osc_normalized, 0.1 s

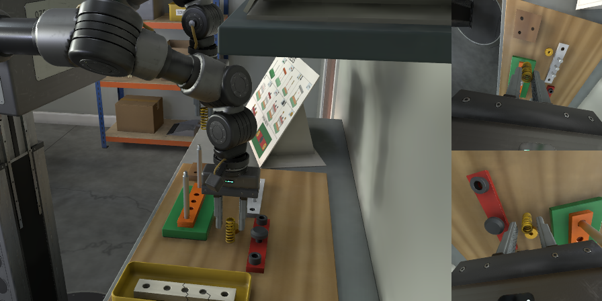R 607 -150 58, 0 0 -100, -98 -18 0, 36. L 471 53 218, 0 0 -100, 98 18 0, 19. Base. Camera 873 -951 588, -30 87 -40, 94 33 1

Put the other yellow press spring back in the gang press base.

[0.000, 0.000, 0.000, 0.000, 0.000, 0.000, 0.71, 0.000, 0.000, 0.000, 0.000, 0.000, 0.000, 0.72, 0.000, 0.000, 0.000]
